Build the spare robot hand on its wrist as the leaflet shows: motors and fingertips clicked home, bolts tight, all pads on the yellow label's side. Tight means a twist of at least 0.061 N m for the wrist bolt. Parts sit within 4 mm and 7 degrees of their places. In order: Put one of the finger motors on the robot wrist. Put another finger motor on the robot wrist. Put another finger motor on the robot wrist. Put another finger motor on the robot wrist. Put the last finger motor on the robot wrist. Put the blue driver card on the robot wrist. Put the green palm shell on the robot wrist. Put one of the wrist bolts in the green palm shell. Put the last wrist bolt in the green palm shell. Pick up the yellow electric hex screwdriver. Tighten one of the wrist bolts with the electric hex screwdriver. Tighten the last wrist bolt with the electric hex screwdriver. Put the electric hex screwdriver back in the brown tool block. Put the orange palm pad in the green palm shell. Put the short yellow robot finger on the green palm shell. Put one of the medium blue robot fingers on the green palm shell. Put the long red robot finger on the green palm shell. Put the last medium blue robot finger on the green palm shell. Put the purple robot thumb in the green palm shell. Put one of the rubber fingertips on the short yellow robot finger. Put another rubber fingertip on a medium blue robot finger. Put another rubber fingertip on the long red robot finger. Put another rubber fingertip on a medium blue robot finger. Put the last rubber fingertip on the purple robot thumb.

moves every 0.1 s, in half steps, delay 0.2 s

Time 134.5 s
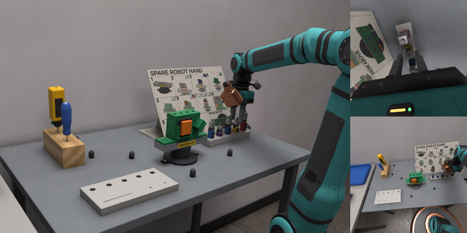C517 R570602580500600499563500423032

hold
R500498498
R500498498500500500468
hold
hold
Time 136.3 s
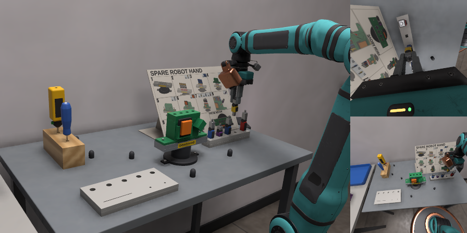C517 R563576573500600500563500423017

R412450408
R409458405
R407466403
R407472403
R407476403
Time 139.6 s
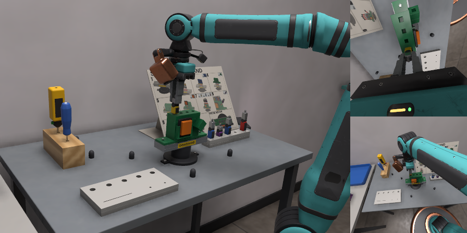C517 R505569514499600500563500423017

hold
R500504500500500500515
hold
hold
hold
R504496498
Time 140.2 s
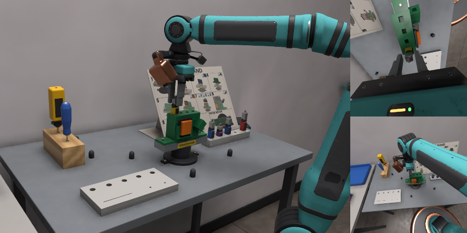C517 R505570514499600500563500423032

hold
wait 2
R502480498
R502460500
R506440503
R514436512
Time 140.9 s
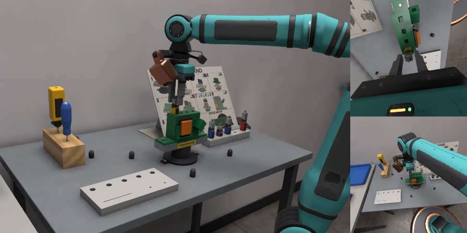C517 R505567514499600500563500423032

R532454532
R551482556
R568514576
R578534587
R580548591
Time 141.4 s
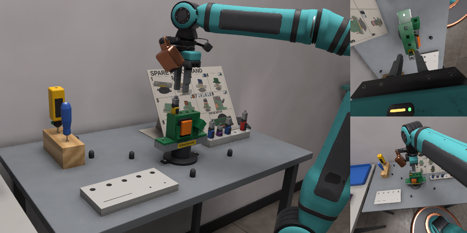C517 R512560522499600499563500423032

R582556590
R580560591
R580562591502500498500
R580564589
R577568585
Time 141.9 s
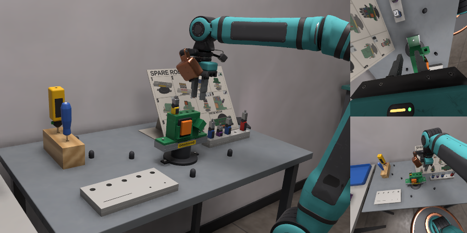C517 R528572541499600499563500423032

R568570574
R556570559502502498500
R537558540
R521544522
hold
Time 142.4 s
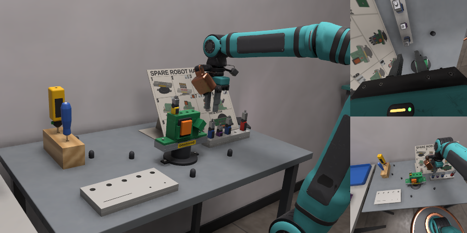C517 R541586556500600499563499422032

R504510501
R502502500
hold
hold
hold
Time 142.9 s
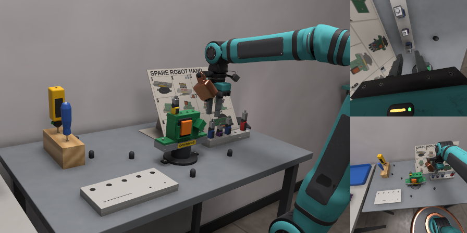C517 R542589557500600499563499422032

hold
R500510498
R500522498
R500538498
R502546498
R502542498
R502532498
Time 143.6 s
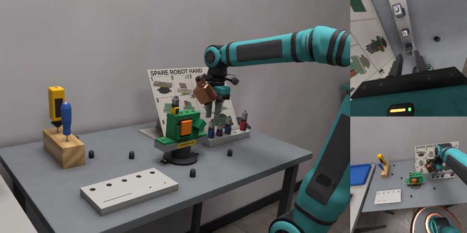C517 R542595557500600499563499422032

hold
hold
hold
R502500500500500500468
hold
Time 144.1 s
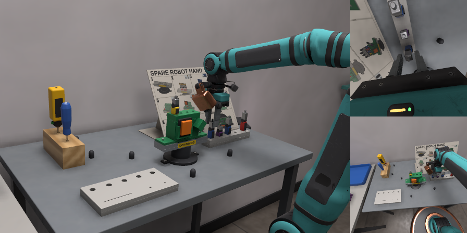C517 R542599557500600499563499422032

hold
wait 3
R500480498
R500458498
R499422496
R497396494
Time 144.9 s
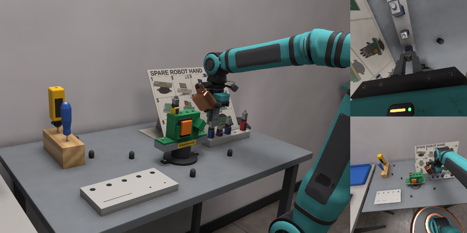C517 R542598557500600499563499422017

R492378487
R485374478
R473378463500498500500
R461388448
R447404432
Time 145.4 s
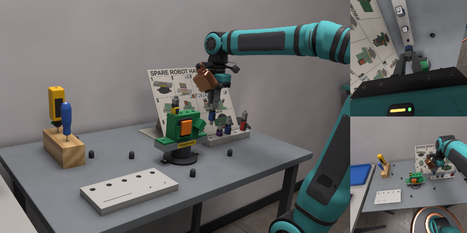C517 R540576555500600500563499422017

R437422419
R428444410
R423460403
R419472399
R418482397
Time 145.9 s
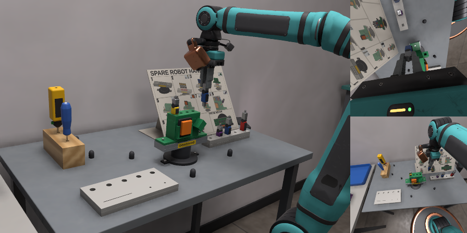C517 R528558540501600500563500423017

R426494407
R437508419500498502500
R456518443
R473522465
R490518483
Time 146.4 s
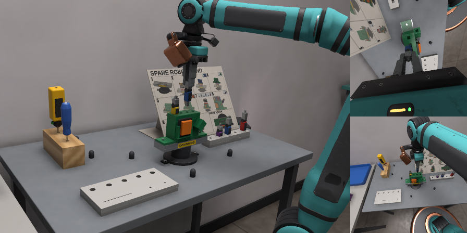C517 R513556521501600501564500423017

hold
hold
hold
hold
hold
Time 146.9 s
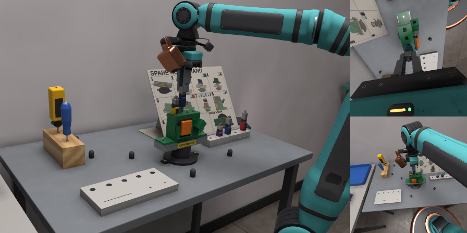C517 R510559518500600500564500423017

hold
R502500500
hold
R502504500
R500506498
R500510498
R502516498
R502520498
R502522498
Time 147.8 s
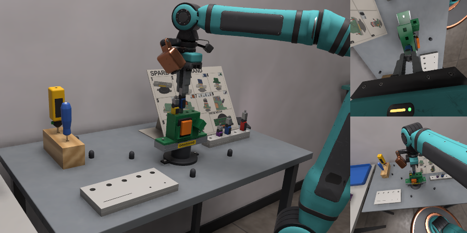C517 R510561518500600500564500423017

R502518498
R502512500
R502508500
hold
hold
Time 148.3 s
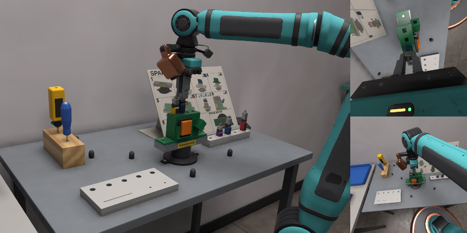C517 R510565518500600500564500423017

R502504500500500500515
hold
R502500498
hold
hold
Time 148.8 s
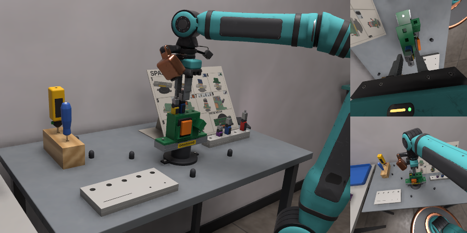C517 R510566519500600500564500423032

hold
R502478500
R502458500
R507436505
R518428514
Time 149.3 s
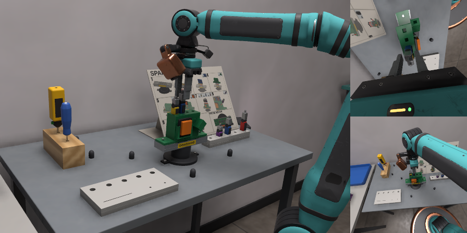C517 R510563518500600500564500423032

R541442539
R566464562
R585492582500502500500
R594512589
R596526593
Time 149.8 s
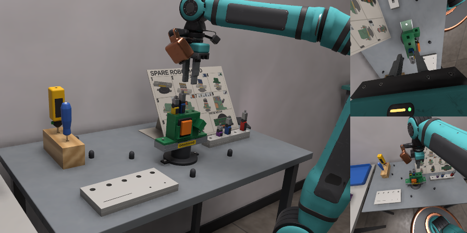C517 R519553528499600500564500423032

R596534593
R597538595
R596540593
R596540593
R596542593
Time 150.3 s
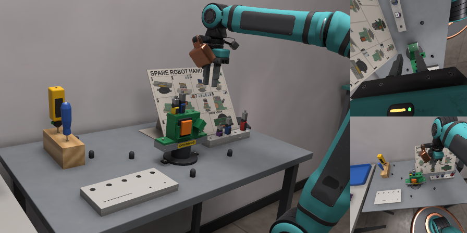C517 R539560547499600499564500423032

R597542595
R597542595
R598542592
R596544593
R596548591
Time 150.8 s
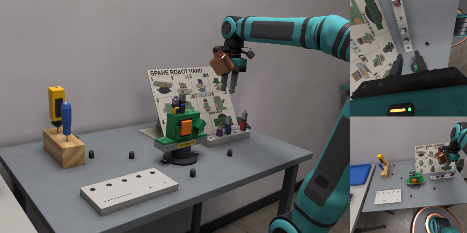C517 R559569567499600499564500423032

R592552589502502498500
R581560579
R567564564
R545558541
R527546521
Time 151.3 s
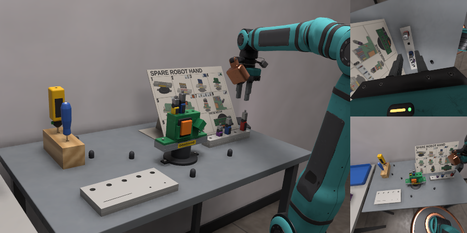C517 R576580585499600499563500422032

R511526507
R504512501
hold
hold
hold
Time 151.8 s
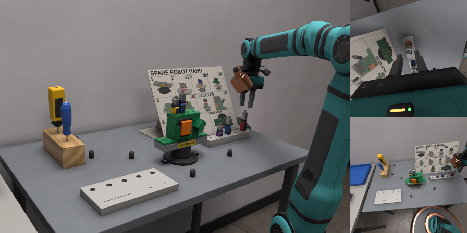C517 R580586588500600500563500422032

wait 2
R500510498
R500524498
R500540498
R500546498
R500542498
R502530498
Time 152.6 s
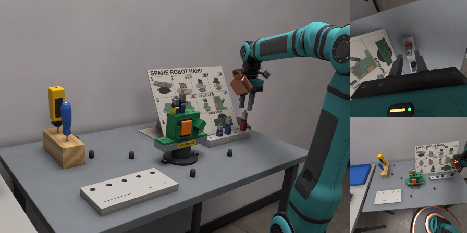C517 R579591588500600500563500422032

R502516498
hold
hold
R500498498500500500468
hold
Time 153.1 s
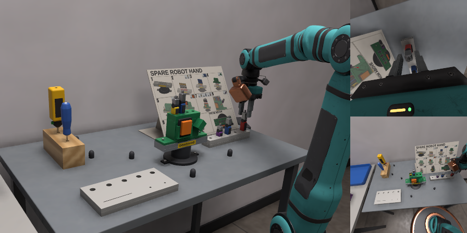C517 R580596588500600500563500422032

hold
hold
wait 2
R500478500
R500454498
R491420489
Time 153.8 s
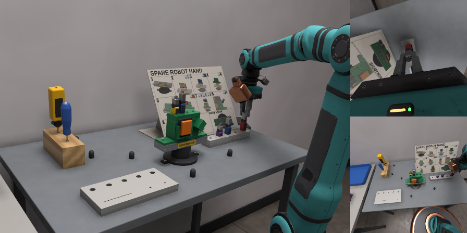C517 R579596588500600500563500422017

R479398476
R458392455
R439400435
R425416419
R416428412
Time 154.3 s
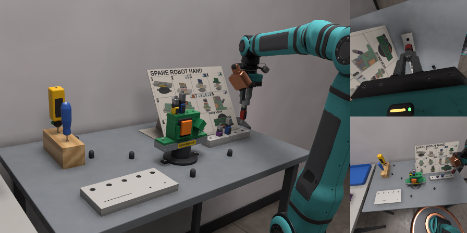C517 R575579583500600500563500422017

R412440406
R407446405
R405452403
R405456401498498502500
R405458401
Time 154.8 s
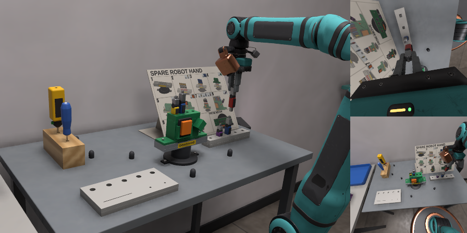C517 R557565565501600500563500422017

R405460401
R405460399
R405462399
R403464399
R405472399
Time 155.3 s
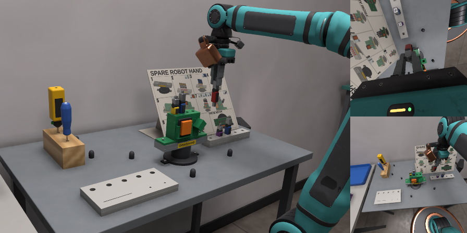C517 R537556545501600500563500423017

R410486407
R421504417
R444520443
R469526466
R488520483
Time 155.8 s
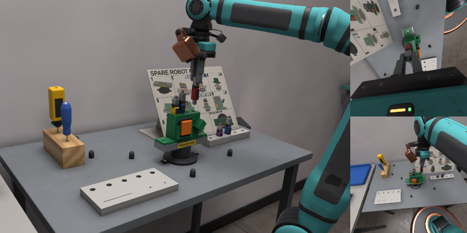C517 R518553526500600500563500423017

R497510492500500500500
hold
R500500500
hold
hold
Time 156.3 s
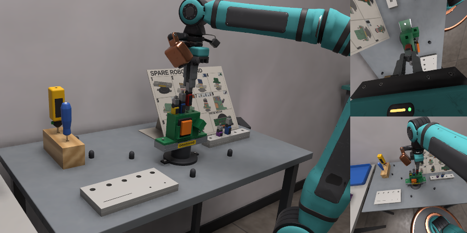C517 R516556523500600500563500423017

hold
R502500498
R502502498
R502504498
R502506500
R502510500
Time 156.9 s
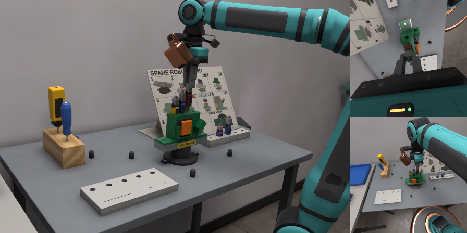C517 R515557523500600500563500423017

R502516500
R502518498
R502520498
R502518498
R502514498
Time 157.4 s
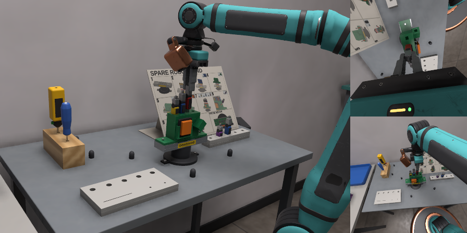C517 R515560523500600500563500423017

R502508500500500502500
hold
hold
hold
R500504498500500500515
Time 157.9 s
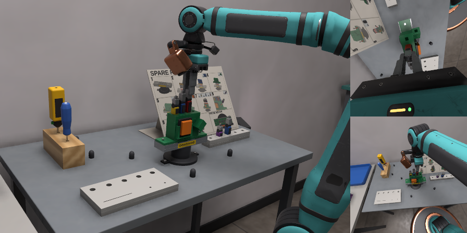C517 R516562523499600500564500423017

hold
R502502498
hold
hold
hold
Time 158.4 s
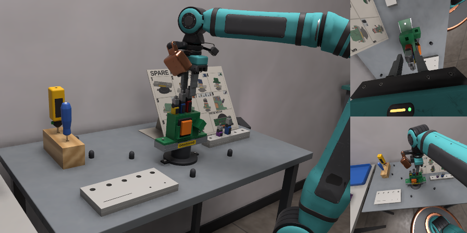C517 R515563523500600500564500423032

R502478500
R502458500
R506438503
R514434512
R535452534
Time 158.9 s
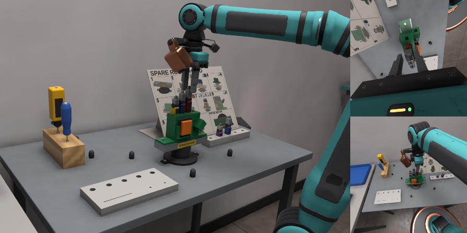C517 R516557523500600500564500423032

R554480558
R572512576
R582536586
R584550588
R584560590
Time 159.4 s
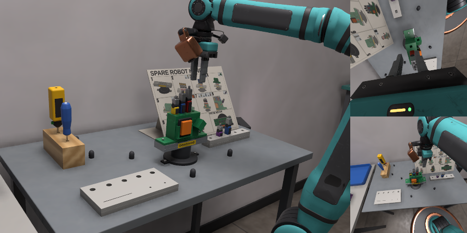C517 R526554535499600499564500423032

R584562588
R584564588
R584566588502500498500
R583568586
R582572586
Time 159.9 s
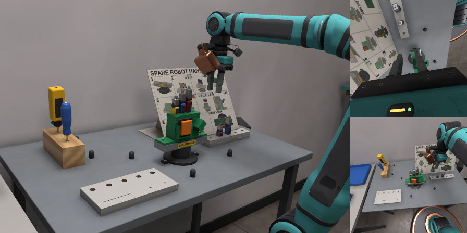C517 R543567554499600499564500423032

R579574581
R567576570
R555576555
R537564536
R521548520
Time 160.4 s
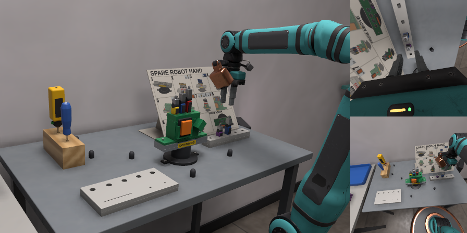C517 R558583570499600499564499423032

R509526507
R504512501
hold
hold
hold
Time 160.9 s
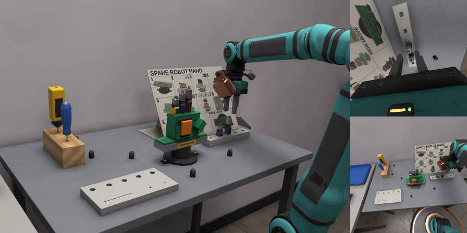C517 R561589572500600499564500423032

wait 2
R500510498
R500522498500502500500
R500538500
R502546500
R502542498
R502530498
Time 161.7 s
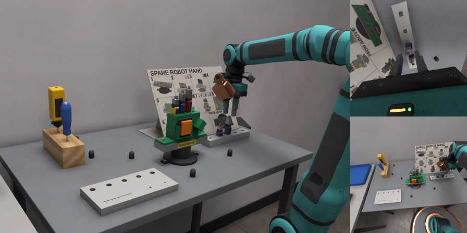C517 R561594573500600499563499422032

R500516498
hold
hold
hold
R502498498500500500468
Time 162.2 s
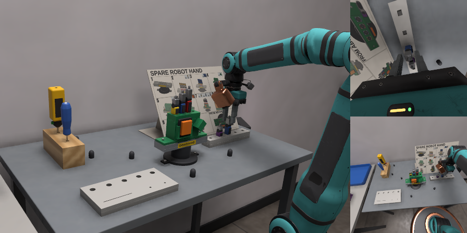C517 R561599573500600499563499422032

hold
hold
hold
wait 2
R502480498
R500458498
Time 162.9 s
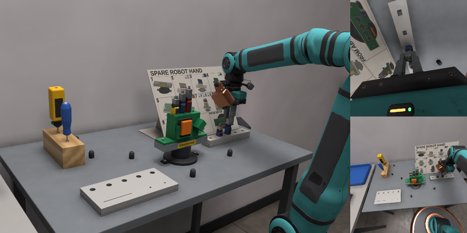C517 R561599572500600499563499422017

R493428491
R483408480
R466400458
R450404440
R436416423500498500500
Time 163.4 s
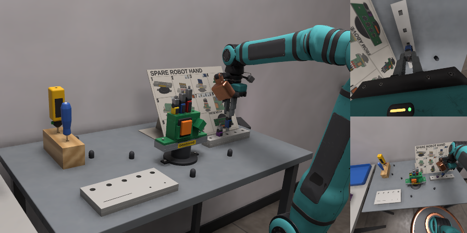C517 R559587571500600499563499422017

R427424417
R422430411
R422436409
R422438407
R422440407
